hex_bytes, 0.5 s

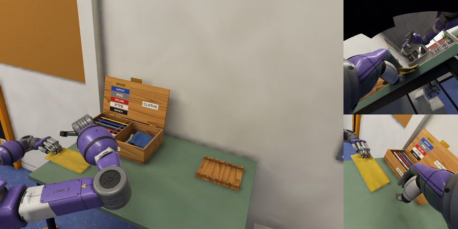R -308 635 863, -1 100 8, -8 -8 99, 26, tips 15 26 124, 21 67 125, 4 68 125, -12 67 121. L -555 783 1013, 84 41 -36, -37 91 16, 2, tips 15 -40 122, 21 -56 125, 4 -58 124, -13 -54 122. Base. Camera 787, 3 46 89, 100 -6 0

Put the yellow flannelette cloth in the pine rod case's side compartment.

7D97DD7E78018027F1B9E8008008008008008008008008008008008007F976B7CE7AB7EE7E6FFF8008008008008008008008108087FF80F802800800800
